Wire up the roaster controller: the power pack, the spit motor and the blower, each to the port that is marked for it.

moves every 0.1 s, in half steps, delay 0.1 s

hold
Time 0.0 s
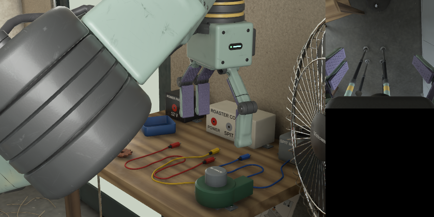C518 R517559402500600500539500408120e482525323

Re509510500
Re521524501
hold
Re512514501
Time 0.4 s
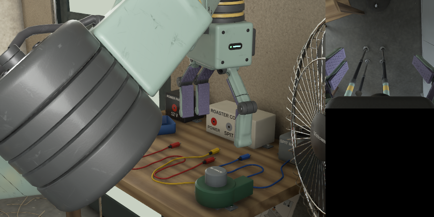C518 R517559402500600500539500408120e484527323

hold
hold
hold
B501502502
B504507505
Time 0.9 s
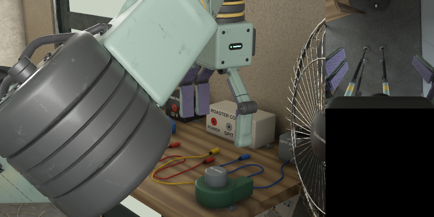C518 R517559402500600500539500408120e485529323

B508514510
B512521515
B515528520
B517533524
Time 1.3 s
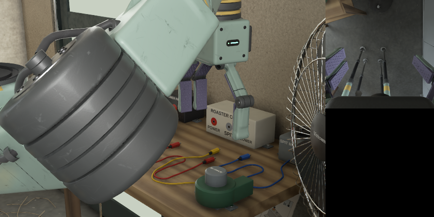C518 R517559411500600500541500409120e487529331

B519536526
B521540529
B523543531
B523544532
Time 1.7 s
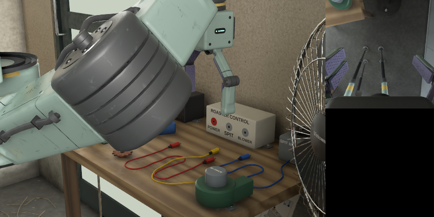C518 R514559441500600500549500413120e492529362

B523545532
B523544532
B522542530
B521539529
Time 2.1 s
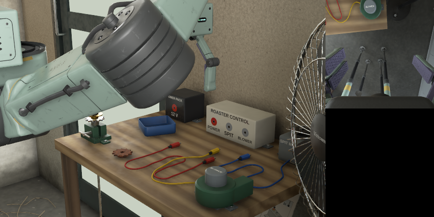C518 R508559473500600500557500418120e493529393

B518535525
B516531523
B514525519
B511519514
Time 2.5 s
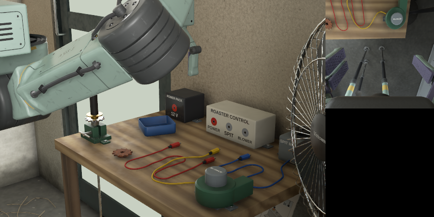C518 R502559497500600500562500422120e493529415

B507513509
B503507505
hold
hold
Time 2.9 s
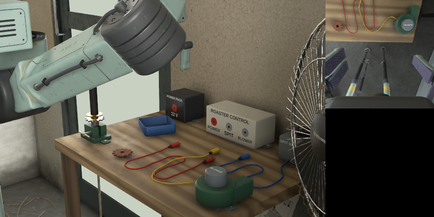C518 R499559505500600500564500423120e492529421

hold
hold
R510516513500500500460
R522532525500500500460
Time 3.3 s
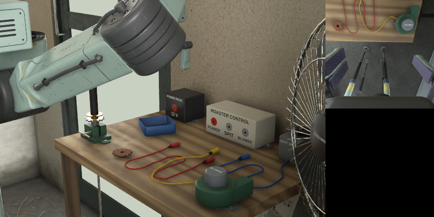C518 R499559505500600500564500423120e492529420

R535554539500500500460
R542568548500502500460
R545580553500502500460
R545582553500500500460e535524539
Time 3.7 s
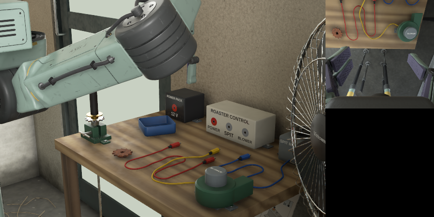C518 R507571513499600500564500423097e500534428

R545586551502500498460
R545588551502500498460
R543592550502502498460
R540594546502502498461
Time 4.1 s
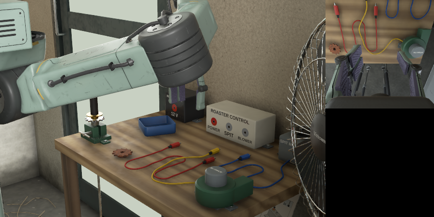C518 R516589524499600500563500423060e507541436

R535594541
R532594537
R528582532
R522570525500500500500
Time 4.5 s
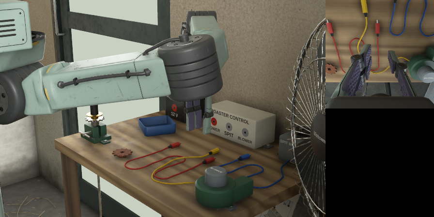C518 R522606531500600500563500422029e511548442

R515552518
R510538511
R503520506
hold
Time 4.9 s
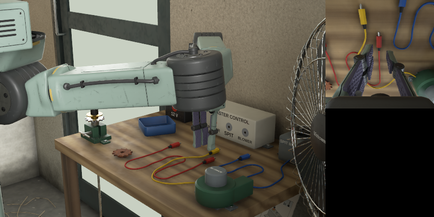C518 R526618536499600500563500422026e513554446

hold
hold
hold
R500516500
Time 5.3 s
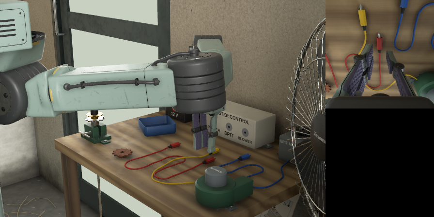C518 R526618536500600500563500422026e513554446

R500532500
R498540500
R500534502
R500526500
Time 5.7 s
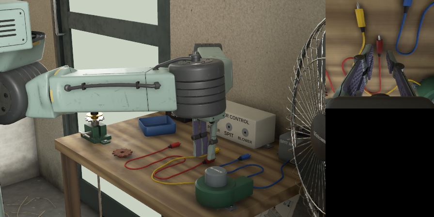C518 R526624536500600500563500422026e513556446

R500518500
R500510500
hold
hold
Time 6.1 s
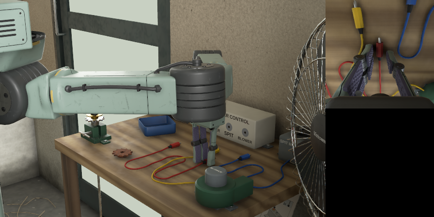C518 R526627536500600500563500422026e514558447

R500500500500502500474
hold
hold
hold
hold
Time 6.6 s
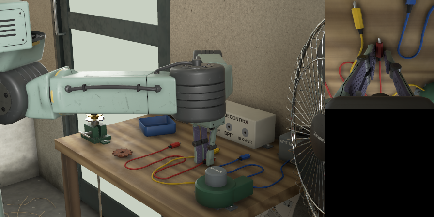C518 R526627536500600500562500422012e514558447

hold
hold
hold
hold
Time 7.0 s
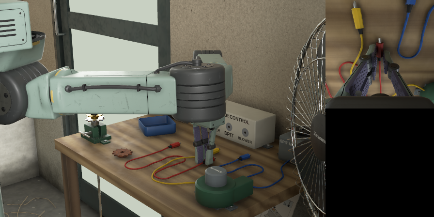C518 R526627536500600500562500422012e514558447

hold
R500484502
R499464504
R500442510
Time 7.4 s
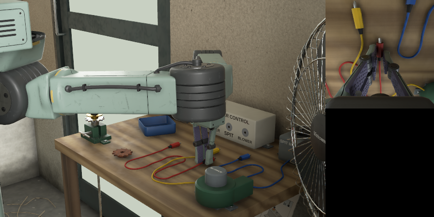C518 R526625536500600500562500422011e514557447

R499428516
R499418529
R497410541500498500500
R495414554
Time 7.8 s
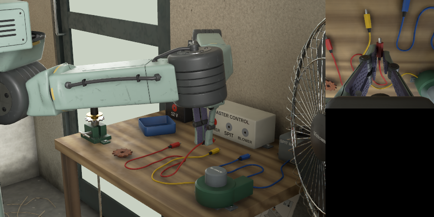C518 R525613539500600500562500422011e514551450

R493422566
R489452579
R487478593
R489520591
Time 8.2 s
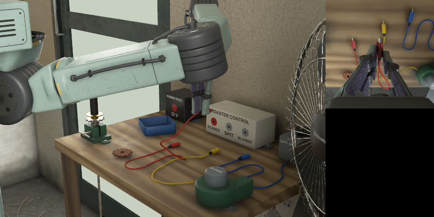C518 R523597554499600500563500422011e515543467

R492550586
R498572573
R504576562
R512570551
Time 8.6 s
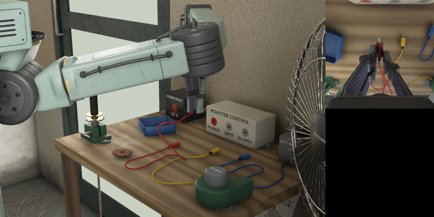C518 R522607571499600499563500422011e516549483

R517560542
R519540529
R517526519
R512512510
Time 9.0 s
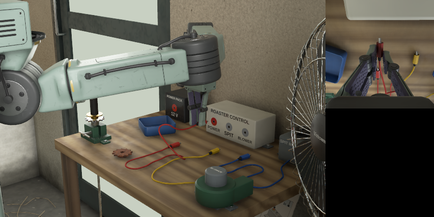C518 R525617579500600500563500422011e516554490

hold
hold
hold
hold
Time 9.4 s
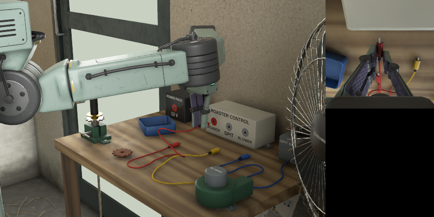C518 R526618580500600500563500422011e516555490

hold
R510500511500498500500
R517500519500496500500
R519500519
R514500514
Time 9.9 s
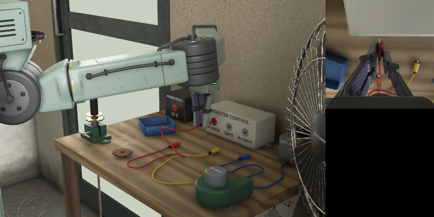C518 R528618582499600500564500423011e515555493

R514498512
R514500512
R514500512
R516500512
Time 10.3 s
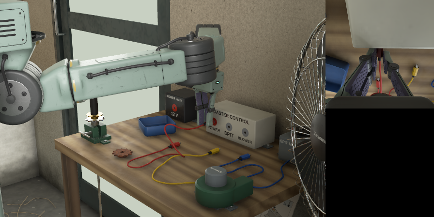C518 R530618584499600499564500423011e514555496

R516500512
R514500510
R514500510
hold
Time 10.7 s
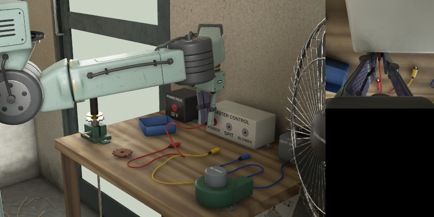C518 R531618585498600498564500423011e514556498

hold
R509500507
R505500503
R502500500
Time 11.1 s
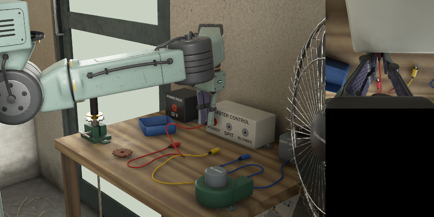C518 R531618585498600498564500423011e514555497

R500500498
R500498498
hold
hold
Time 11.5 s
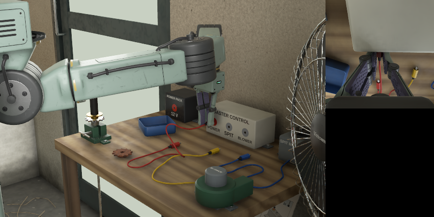C518 R531618585500600500564500423011e514555496

R500498498500500500514
hold
hold
hold
hold
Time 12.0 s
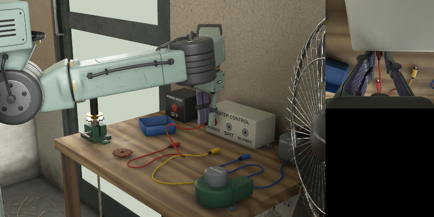C518 R531618584500600500564500423026e514555496

hold
R496490501
R488472500
R470456501
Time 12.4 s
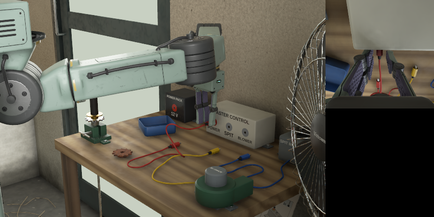C518 R530616584500600500564500423026e514554495

R443452501500502500500
R418462497
R403480488
R401500478500502500500
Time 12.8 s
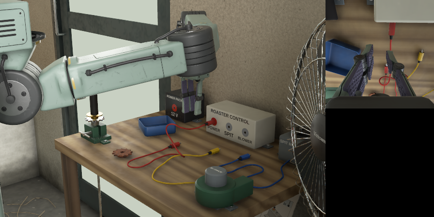C518 R515608584500600500563500423026e514549493

R402516469
R415528465
R434534466
R455536475
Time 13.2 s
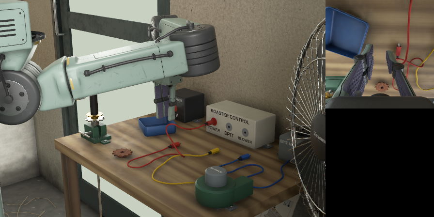C518 R499612578501600500563500422026e515549489

R477534483
R489526492
hold
hold
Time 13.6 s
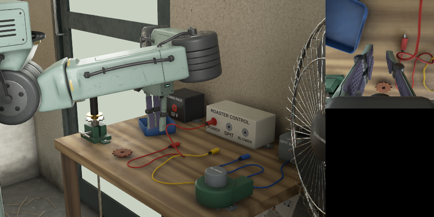C518 R495618575500600500563500422026e516551487

hold
R498512500
R496524499
R501528494
R510522486
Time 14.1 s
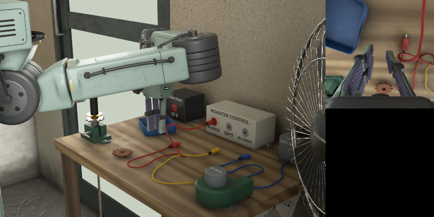C518 R494620574500600500563500422026e516552487

R520512474
R526506463
R530502461
R530502461
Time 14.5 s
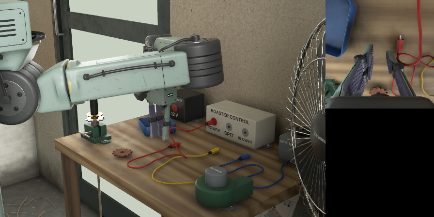C518 R498623569500600500563500422026e517554479

R523502470
R517504479
R510510488
R505516495
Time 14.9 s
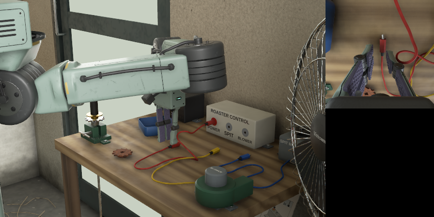C518 R503624563500600500563500422026e517554474

R502518500
R500516502
hold
hold
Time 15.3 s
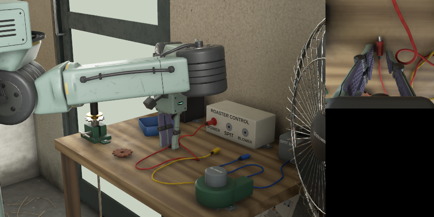C518 R503627563500600500563500422026e517556474

hold
R502502500500502500500
R504502501500502500475
hold
hold
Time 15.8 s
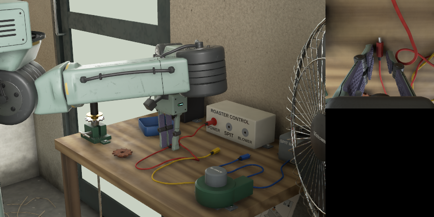C518 R504628563500600500562500422022e517556474

hold
hold
hold
hold
